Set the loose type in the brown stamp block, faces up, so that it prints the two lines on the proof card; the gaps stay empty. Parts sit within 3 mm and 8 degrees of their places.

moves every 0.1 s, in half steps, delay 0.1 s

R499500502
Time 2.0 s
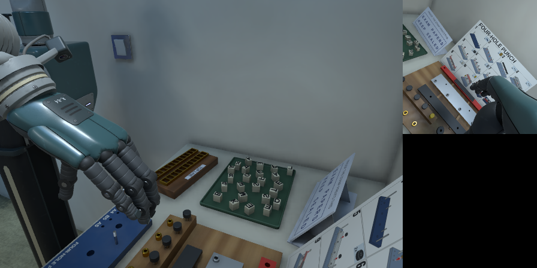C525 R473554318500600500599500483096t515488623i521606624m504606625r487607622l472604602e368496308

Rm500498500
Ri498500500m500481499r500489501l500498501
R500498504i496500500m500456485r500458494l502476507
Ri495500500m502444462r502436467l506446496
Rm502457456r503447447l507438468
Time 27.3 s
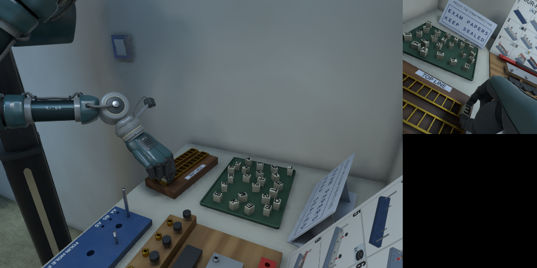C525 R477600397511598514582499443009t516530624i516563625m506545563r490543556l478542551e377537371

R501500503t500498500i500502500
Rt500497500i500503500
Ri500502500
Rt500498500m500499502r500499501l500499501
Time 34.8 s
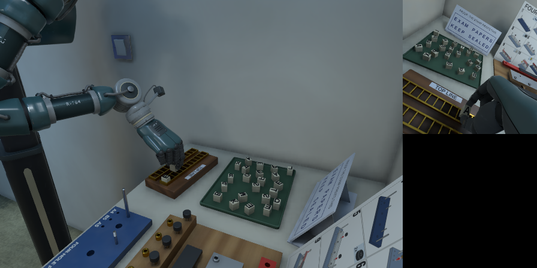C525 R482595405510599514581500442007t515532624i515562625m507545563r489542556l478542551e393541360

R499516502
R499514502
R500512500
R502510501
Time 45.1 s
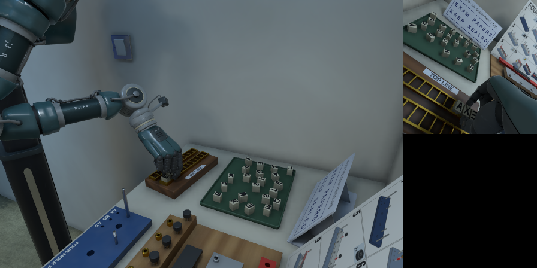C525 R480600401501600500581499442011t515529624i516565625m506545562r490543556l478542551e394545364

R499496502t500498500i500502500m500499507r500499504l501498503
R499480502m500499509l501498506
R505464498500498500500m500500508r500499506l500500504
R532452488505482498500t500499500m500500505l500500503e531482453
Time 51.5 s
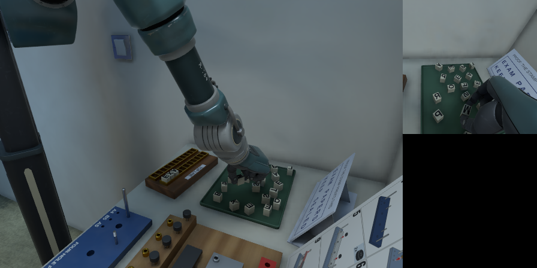C525 R523592387484594530586499551007t515532624i516562625m507545563r490542556l478542551e478476338

R464478523500444500500
R456478528500434500500
R447480537500422500500
R437484542500410500500
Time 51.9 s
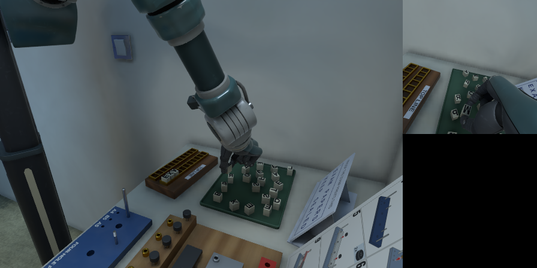C525 R513587393470594517548500588007t515532624i516562625m507545563r490542556l478542551e479475339

R432486547500404500500
R429490545500402500500
R427494544500402500500
R427500544500400500500
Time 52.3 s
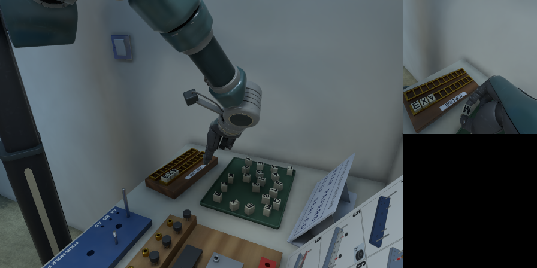C525 R499586400466594494483500599007t515532624i516562625m507545563r490542556l478542551e478486338

R429504545498400499500
R434510543499404497500
R439516539499410497500
R451524530500428500500t502511497r499501500
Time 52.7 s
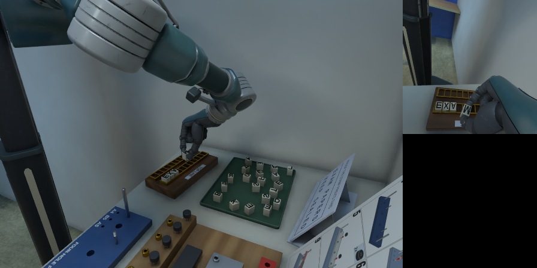C525 R488588406476594477432501574007t515532624i516562625m507545563r490542556l478542551e477508344

R468530521499454502500
R482530511500478500500
R491524504500492500500
R495516502
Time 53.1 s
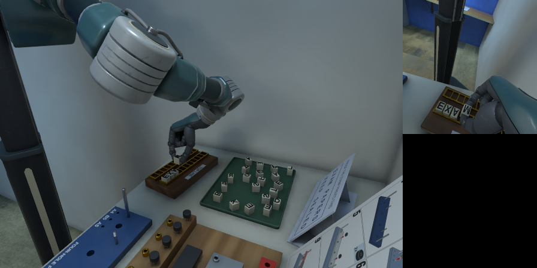C525 R485594409481594472418500557007t516532624i516562625m507545563r489543556l478542551e478517349

hold
hold
R497498501
hold
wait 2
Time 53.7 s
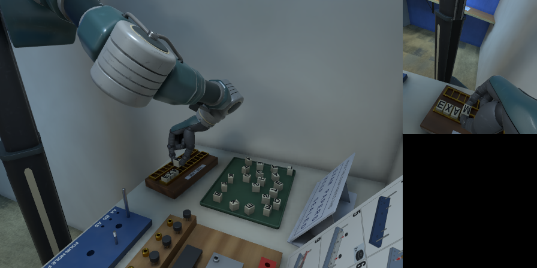C525 R485595408480594472418500557007t516532624i516562625m507545563r489543556l478542551e478518349

R498500499
hold
R498500499
R498500499
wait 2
R499510502
R498520503500502500500
R496522502
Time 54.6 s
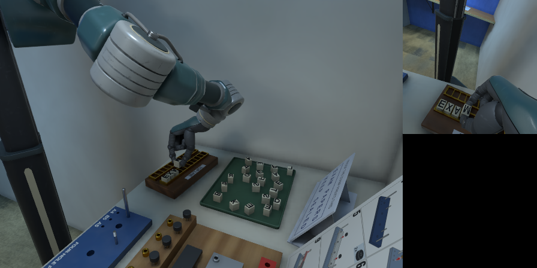C525 R485596408480594472418500557007t516532624i516562625m507545563r489543556l478542551e477519350

R497516501
R497512501
R496510502
R496508502
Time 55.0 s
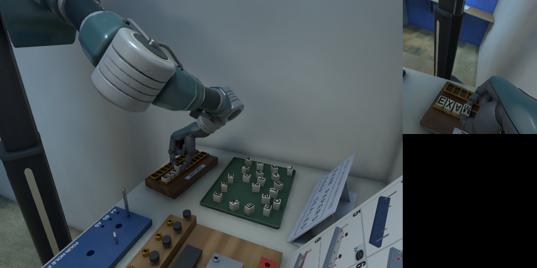C525 R485599409480594472418500558007t516532624i516562625m507545563r489543556l478542551e477521351

R497506501
hold
hold
hold
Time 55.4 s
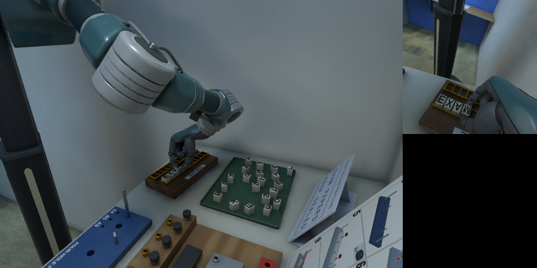C525 R485601409480594472418500558007t516532624i516562625m507545563r489543556l478542551e477521351

R497500501
R497502501t501508498i501492498
Rt500503499i500497499
Rt500499500i500501500
Rt500499500i500502500
Rt500498500i500502500
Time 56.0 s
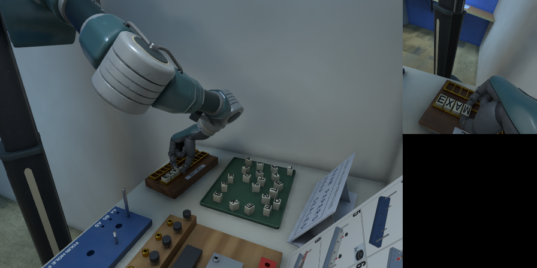C525 R485601409480594472418500558009t516530624i516564625m507545563r489543556l478542551e477522351

Rt500498500i500502500
Rt500497500i500503500
hold
Rt500499500
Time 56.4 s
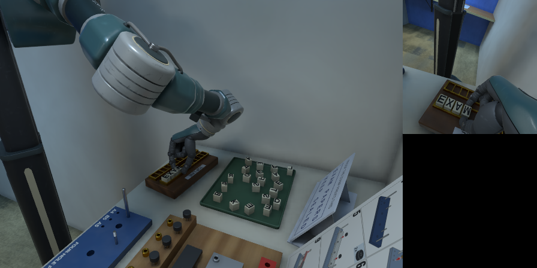C525 R485601409480594472418500558014t516527624i516567625m507545563r489543556l478542551e477522351

Rt500499500i500501500m500499505r500499502l500499501
R497496501m500498507r500498506l501498505
R498478499i499501500m500499509r500499504l501498504
R501460498500496500500r501497504l501498506
R512450495501470498500t499499500m500500502r501498504
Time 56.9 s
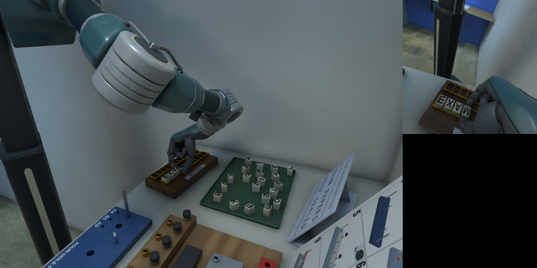C525 R485598409480594472418500558014t516527624i515568625m507543570r490541560l478540555e477519350

R521454491499438497500m499500502l500499504
R532468488499414497500m499500502r500500502
R538480485498404499500r500500502e536512550
R544490483498398499500e549486548
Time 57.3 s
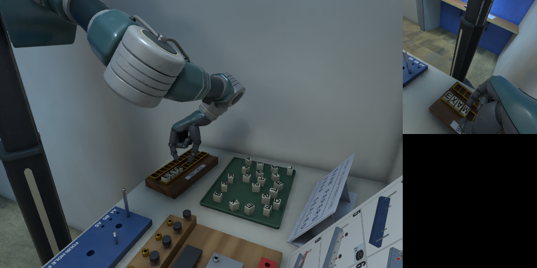C525 R491591406495594467402500518014t515526624i515568625m506543573r491539564l478539559e483521357

R546494480498396499500r500501501e552466539
R546500476497398498500r499501501e544462527
R544502475498398499500e527470513
R546506476499398497500e513476501
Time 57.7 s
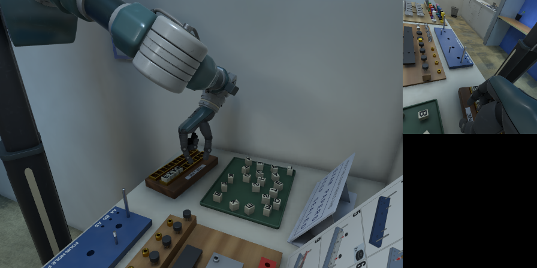C525 R501590402517594470414500449015t515526624i515568625m506543573r490540566l478539559e492514363

R545510477499398497500
R543516476499400497500
R542522478498404499500
R533532482498422499500
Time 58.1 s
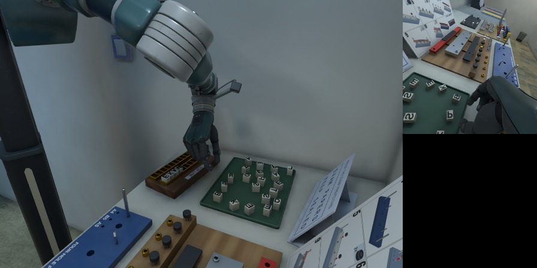C525 R513593398533594491475500403015t515526624i515568625m506543573r490540566l478539559e491510359

R522538490500444500500
R510536494501472498500
R503528499501490498500
R497518501
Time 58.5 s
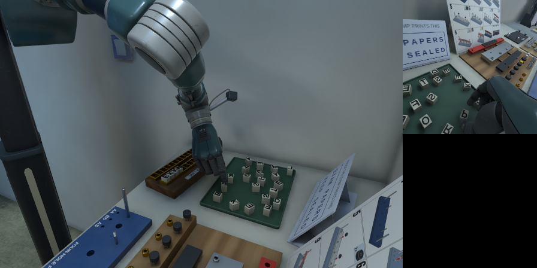C525 R516600397534594500500500400015t515526624i515568625m506543573r490540566l478539559e490510358

R497506501
hold
hold
R495504497
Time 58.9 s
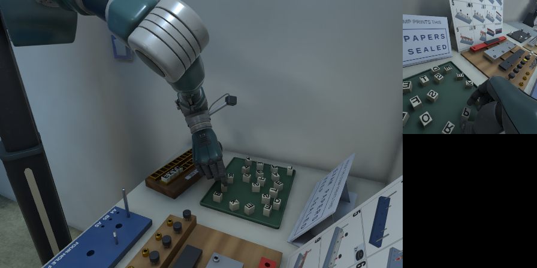C525 R516601397534594500500500400015t515526624i515568625m506543573r490540566l478539559e490510358

R492510493
R494518494
R497520498
R497518501
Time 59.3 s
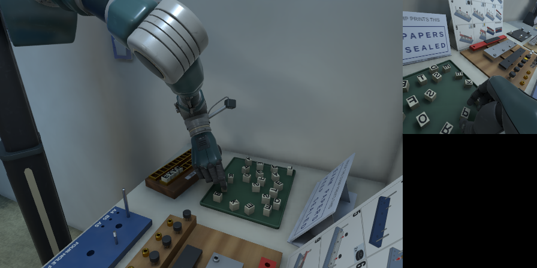C525 R516604396534594500500500400015t515526624i515568625m506543573r490540566l478539559e490512359

R497512501t500502500i500497500
Rt500504500i500495500
hold
Rt500503500i500495500
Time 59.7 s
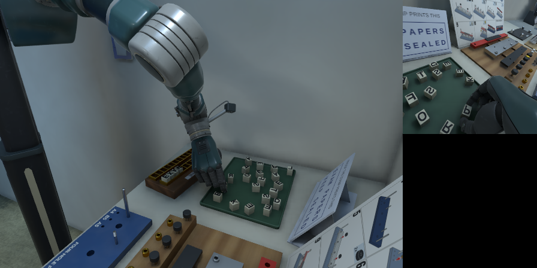C525 R516606396534594500500500400009t515529624i515564625m506543573r490540566l478539559e490513359

Rt500503500i500495500
Ri501495500
Rt500501500i500497499
Rt501506498i501493497m500500499r500500499l501501499
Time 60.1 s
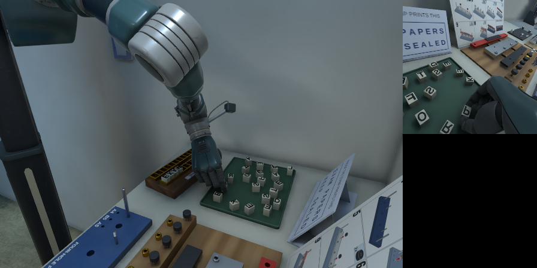C525 R516606396534594500500500400008t515529624i516562626m506543574r490540566l478539559e490512359

Rt501511497i501489496m500500497r500500497l501501497
Rt501513496i502489496
R497496501i502489497m500500497r500500497
R497476501m500500497r500500497l501501498
